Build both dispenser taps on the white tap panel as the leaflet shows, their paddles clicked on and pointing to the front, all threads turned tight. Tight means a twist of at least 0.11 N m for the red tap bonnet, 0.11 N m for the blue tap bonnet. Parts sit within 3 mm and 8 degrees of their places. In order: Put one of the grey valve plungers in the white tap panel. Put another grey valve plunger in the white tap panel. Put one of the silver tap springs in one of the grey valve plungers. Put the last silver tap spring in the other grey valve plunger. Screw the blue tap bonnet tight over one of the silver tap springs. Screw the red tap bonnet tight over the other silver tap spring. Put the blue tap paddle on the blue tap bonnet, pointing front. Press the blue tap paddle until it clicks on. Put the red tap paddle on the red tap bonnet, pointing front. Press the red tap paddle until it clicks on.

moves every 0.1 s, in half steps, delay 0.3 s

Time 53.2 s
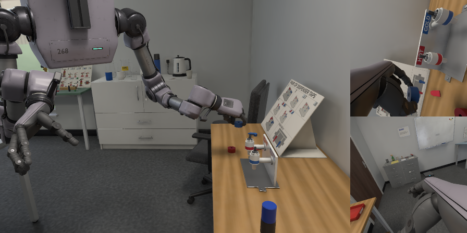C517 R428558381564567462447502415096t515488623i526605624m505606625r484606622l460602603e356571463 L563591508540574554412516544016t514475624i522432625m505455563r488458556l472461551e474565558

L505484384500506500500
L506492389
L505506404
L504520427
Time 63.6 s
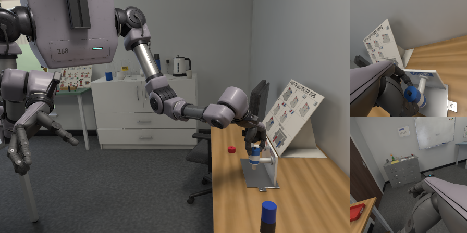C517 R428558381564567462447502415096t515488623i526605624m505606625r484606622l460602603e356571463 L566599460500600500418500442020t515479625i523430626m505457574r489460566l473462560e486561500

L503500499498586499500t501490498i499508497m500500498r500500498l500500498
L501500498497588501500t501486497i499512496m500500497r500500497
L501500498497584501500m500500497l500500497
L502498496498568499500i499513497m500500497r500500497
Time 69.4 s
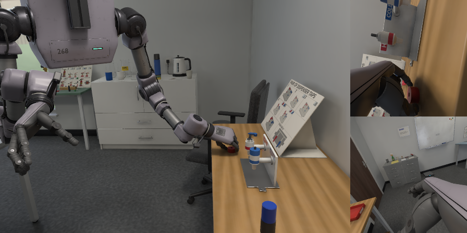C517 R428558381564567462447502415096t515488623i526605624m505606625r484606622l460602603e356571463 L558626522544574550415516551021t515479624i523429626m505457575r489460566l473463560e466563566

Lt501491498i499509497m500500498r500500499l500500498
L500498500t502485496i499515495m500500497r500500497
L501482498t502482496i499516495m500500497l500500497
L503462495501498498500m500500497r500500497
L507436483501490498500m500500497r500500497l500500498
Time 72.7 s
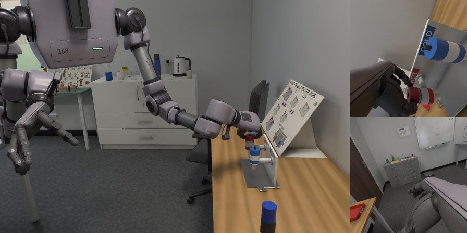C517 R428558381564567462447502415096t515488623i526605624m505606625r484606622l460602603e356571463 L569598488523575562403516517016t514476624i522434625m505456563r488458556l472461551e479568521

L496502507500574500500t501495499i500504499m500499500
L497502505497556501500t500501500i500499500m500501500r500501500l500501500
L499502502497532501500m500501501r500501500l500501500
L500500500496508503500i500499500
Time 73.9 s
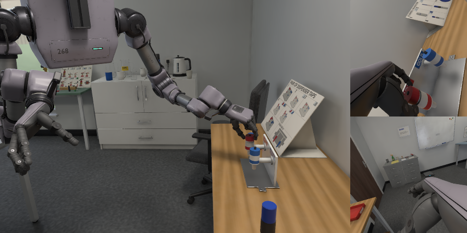C517 R428558381564567462447502415096t515488623i526605624m505606625r484606622l460602603e356571463 L569599489537593504425527560026t514483624i523427625m505456566r488459559l473461553e484558566

L465502490499496502500i500502500
L464502499500496500500m500500501
L470502513501494498500i499505500
L476502523503492499500i499506500
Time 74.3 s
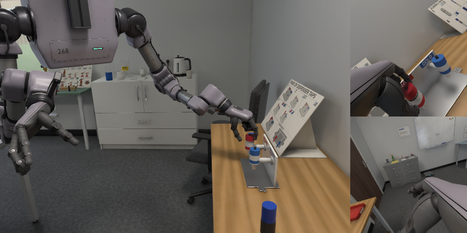C517 R429558381564567462447502415096t515488623i526605624m505606625r484606622l460602603e356571463 L566600489524596489412526540029t515483624i523421625m505456573r489460565l473462559e484556570

L489502533502492501500i499507500
L504502539502492501500i499506500
L520504538503488499500i500501500
L529504523502488501500i500496500
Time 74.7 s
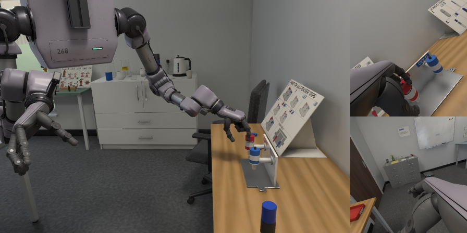C517 R428558381564567462447502415096t515488623i526605624m505606625r484606622l460602603e356571463 L559600489524596489411527536028t515483624i523422626m505456574r489460566l473462559e478558571

L532502504502488501500i501492501
L535502490502488501500i501488502l500500501
L531502473500490500500i501484502
L522500460500490500500i502482502
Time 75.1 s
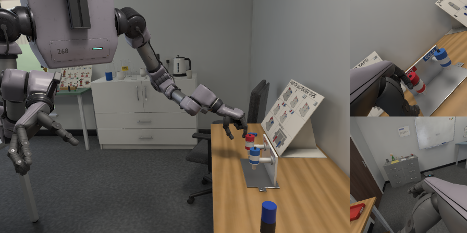C517 R428558381564567462447502415096t515488623i526605624m505606625r484606622l460602603e356571463 L561600496525597491408526530022t515483624i522435624m505456574r489460566l473462559e481554576

L505498450498492499500i501485501
L491498454500492500500
L480500473503490499500i500499500
L475500484501490498500i499506500
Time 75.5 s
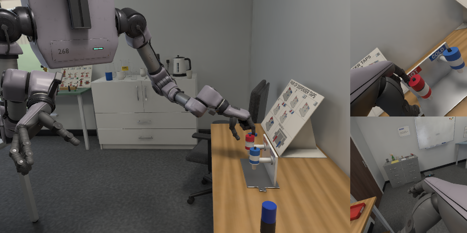C517 R429558382564567462447503415096t515488623i526605624m505606625r484606622l460602603e356571463 L567601494525597494406526521028t515483624i523422626m505456574r489460566l473462560e482559567

L470500493500492500500i499507500
L469502506500494500500i499508499
L475502520500494500500i499509499
L484502533502494501500i499509499
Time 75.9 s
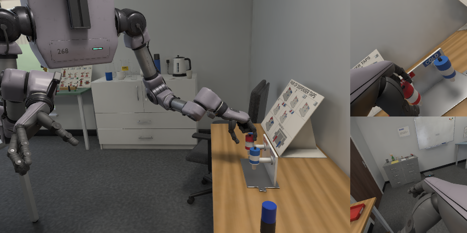C517 R428558381564567462447502415096t515488623i526605624m505606625r484606622l460602603e356571463 L563600487526597496405526514031t515483624i524417626m505456574r489460566l473462560e475565556

L499504543
L511506542502496501500
L513502523i500496501
Li501493501
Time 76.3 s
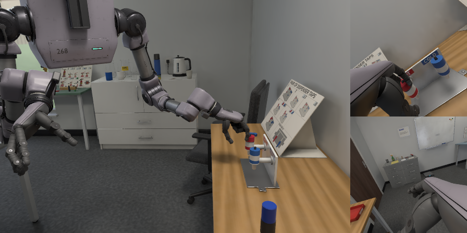C517 R428558380564567462447502415096t515488623i526605624m505606625r484606622l460602603e356571463 L558600488526596496404526511026t515483624i523428625m505456574r489460566l473462560e471566558

Li501491501
Li501490501
L507500499i501488502
L520500502500498500500i501487502
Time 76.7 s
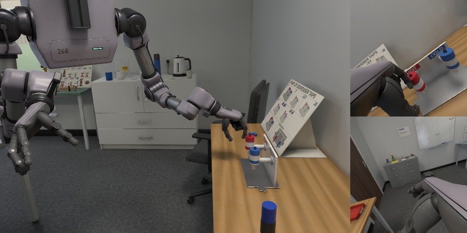C517 R428558381564567462447502415096t515488623i526605624m505606625r484606622l460602603e356571463 L559600494526597497404526509023t515483624i522433624m505456574r489460566l473462560e473563563

L531500501500494500500i501486502
L536500488500490500500i501484501
L535500474500486500500i502483501
L524498461500482500500i501488500
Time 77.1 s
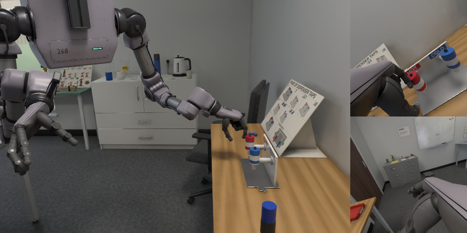C517 R428558381564567462447502415096t515488623i526605624m505606625r484606622l460602603e356571463 L559600495526597498404526508023t515483624i522432625m505456574r489460566l473462560e474563563

L511500458500478500500i500496500
L498502462500474500500i500505500
L487502465500472500500i499509499
L477500471500470500500i499509499
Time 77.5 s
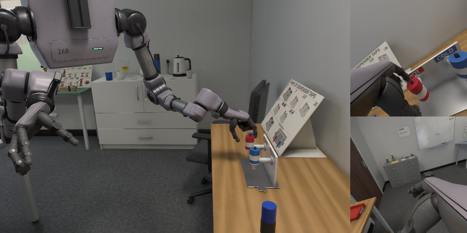C517 R429558381564567462447502415096t515488623i526605624m505606625r484606622l460602603e356571463 L566601491526597501403526497032t515483624i524415626m505456574r489460566l473462560e476566553

L472500480500470500500i499508499
L469502494502470501500i499508500
L469504510502470501500i499509500
L478504527502470501500
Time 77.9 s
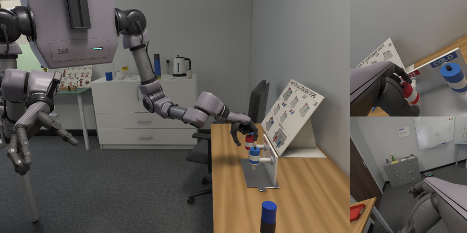C517 R429558381564567462447502415096t515488623i526605624m505606625r484606622l460602603e356571463 L564601484525597505406526477030t515483624i524418626m505456574r489460566l473462560e473570536

L491506536502474501500
L508504532500478500500
L523502524500482500500i501494501
L533502516500486500500i501490501
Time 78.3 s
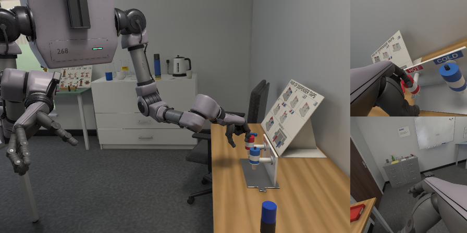C517 R428558381564567462447502415096t515488623i526605624m505606625r484606622l460602603e356571463 L558601484523597511413526457024t515483624i522431625m505456574r489460566l473462560e469571528

L542502507500492500500i501485502
L552502501i502480502
L557496492497500505500t500498500i501494502
L542488491487500520500t500494500i500499500
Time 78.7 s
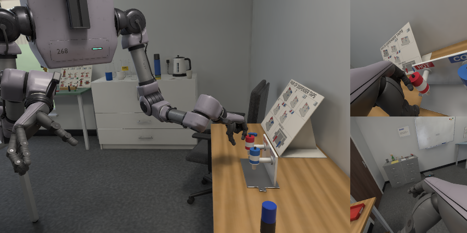C517 R428558381564567462447502415096t515488623i526605624m505606625r484606622l460602603e356571463 L559601490522596514421526445020t515483624i522439623m505456574r489460566l473462560e473570528

L519488499477500533500i500499500
L507490504479502530500t500495500i500496500
L503494499489506517500t500501500i500502500
L501500498495522509500t500496499i499508499m500500499l500500499
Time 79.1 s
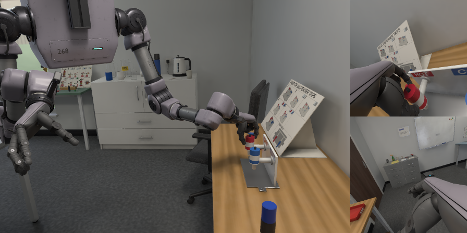C517 R429558381564567462447502415096t515488623i526605624m505606625r484606622l460602603e356571463 L569601489515598510420518443025t515481624i523426626m505456574r489460566l473462560e483568527

L500502500498542504500t501492498i499512498m500500497r500500497l500500497
L503500504500564500500t501488497i499513497
L504500502500580500500t501489498m500500497r500500497
L504500500500586500500t500489498i499509498m500500497r500500497l500500498
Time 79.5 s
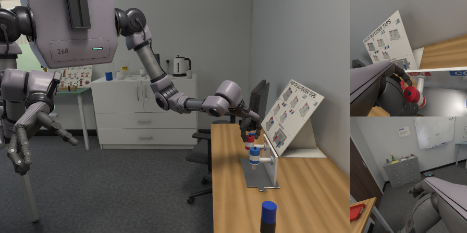C517 R428558381564567462447502415096t515488623i526605624m505606625r484606622l460602603e356571463 L569600488500600500414500448022t515478624i523426626m505456574r489460566l473462560e489565532

L504498500498590499500m500500497l500500498
L503498499498590499500m500500497r500500497l500500498
L503500499498586499500t501488498m500500497r500499497l500500498
L504500497497570501500m500500497l500499498
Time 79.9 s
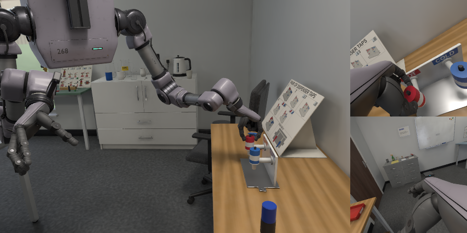C517 R428558381564567462447502415096t515488623i526605624m505606625r484606622l460602603e356571463 L569600489500600501400500501016t515476624i522432624m505456570r489460562l473462557e490562550

L504498500497554501500m500500497r500499497l500499498
L506498501498532499500t498489497m500500497r500499498l500499498
Lr500499498l500499498
Lt495489497m500499498r500499499
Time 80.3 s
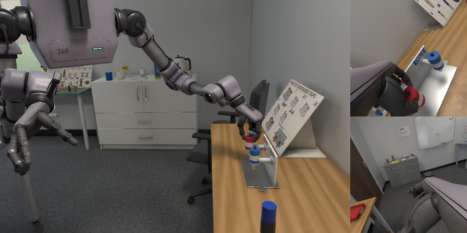C517 R428558381564567462447502415096t515488623i526605624m505606625r484606622l460602603e356571463 L569600488500600501419500559016t517475624i522433624m505456566r488459558l473462554e499549567

Li500506499r500499499l500499499
L505500503500504500500t495485497i499509498
L506500501501524498500t496477493i499517494
L506500501501544498500t497476493i499518494
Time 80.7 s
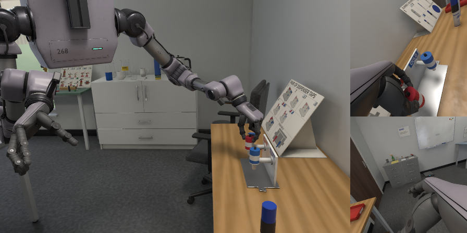C517 R428558381564567462447502415096t515488623i526605624m505606625r484606622l460602603e356571463 L569600488500600500428500570016t518475624i522433624m505456563r488458556l472460552e502546570

L509500500500554500500t497474491i498520493
L509500500500552500500
L511498501499534497500t497475492
Lt496475492i499517494
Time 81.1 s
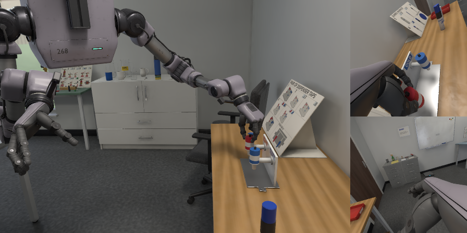C517 R428558381564567462447502415096t515488623i526605624m505606625r484606622l460602603e356571463 L569600488500600500445500584015t517475624i522434624m505455563r488457556l472460551e505542571

hold
hold
Lt497487497i500509498
L512496502t500501500i500501500
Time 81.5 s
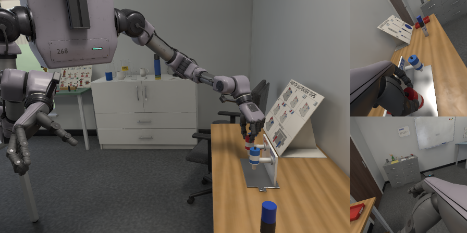C517 R428558381564567462447502415096t515488623i526605624m505606625r484606622l460602603e356571463 L569600488499600500462500593013t519474624i522435624m505455563r488457556l472460551e509538572

L512494502i500499500
L511494501
L508486502t498500500
L506474501i500499500
L506460501t498503500i501496500m500500501
L503452499t497501499i500497500m500501503r500501503l500501502
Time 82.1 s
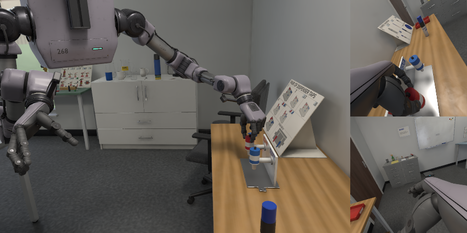C517 R428558381564567462447502415096t515488623i526605624m505606625r484606622l460602603e356571463 L569599488500600500463500593018t521477624i522433625m505455563r488457556l472460551e510538572

L500460500t497505500i500494501m500501506r500502506l500501504
L500474500i500495501m500500506r500503507l501502505
L500486500t498503500m500500506r500502506l500502505
Li500498500m500500505r500501505l500501504
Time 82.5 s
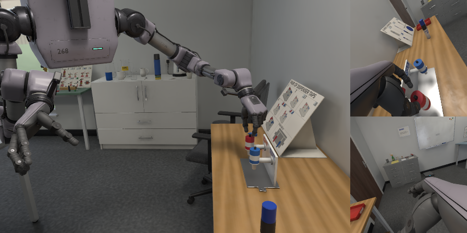C517 R428558381564567462447502415096t515488623i526605624m505606625r484606622l460602603e356571463 L570591488501600500463501593021t519479624i523430625m505455564r488457556l472460552e514529575

Lt499501500i500499500m500501504
Li500499500m500500503l500500502
hold
Lm500500501 B496504498
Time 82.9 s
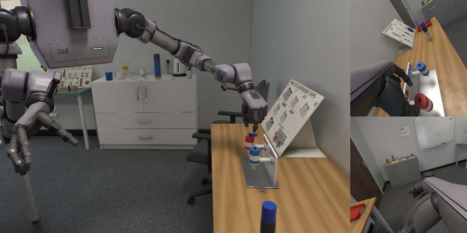C517 R428558381564567462447502415096t515488623i526605624m505606625r484606622l460602603e356571463 L570588488501600500463500593027t516483624i523425626m505456571r489460564l473462558e516524577

B490510494
B483518490
B476525486
B471531483
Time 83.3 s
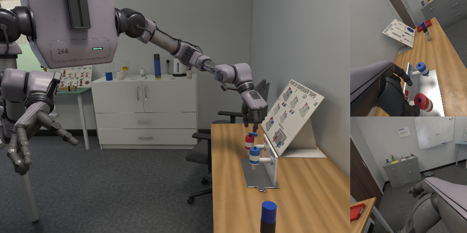C517 R428558381564567461447502415096t515488623i526605624m505606625r484606622l460602603e356571464 L570588488500600499463501593028t515483624i523424626m505456574r489460566l473462560e516524577

B466535480
B462540477
B458545475
B455547473
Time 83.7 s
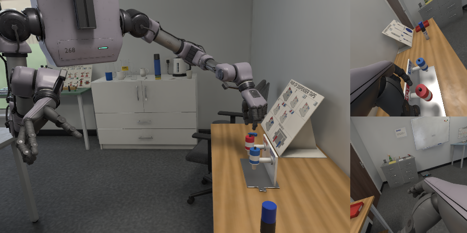C517 R426558395562567459443502418096t515488623i526605624m505606625r484606622l460602603e357571480 L572588496500600500467500594028t515483624i523424626m505457574r489460566l473462560e522525587

B455548473
B454549472
B455548473
B457546474
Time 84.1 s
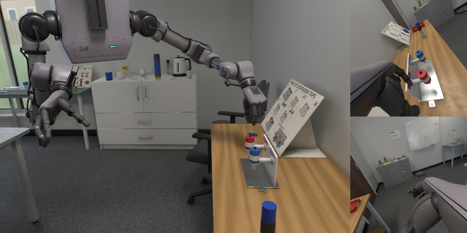C517 R423558420559567455437503422096t515488623i526605624m505606625r484606622l460602603e360571509 L577588509501600500474500597028t515483624i523424626m505457574r489460566l473462560e533525603

B460542476
B464538478
B469533481
B474528484
